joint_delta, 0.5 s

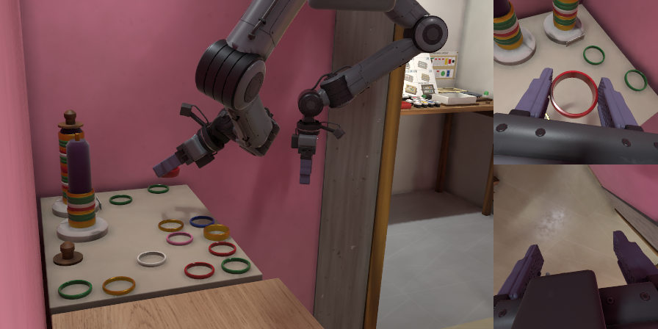R joints -55 9 -12 118 10 -63 6, 80 -215 39, 0 0 -100, 0 -100 0, 94. L joints 33 32 -111 101 65 -53 -136, 402 90 128, 81 -10 -58, -13 -99 0, 58. Torso joints 615. Base. Camera 28 1309 519, 14 -95 -29, -99 -15 3

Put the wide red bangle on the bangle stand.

R500501499500502500500500 L586627580625354431573496 B500500500
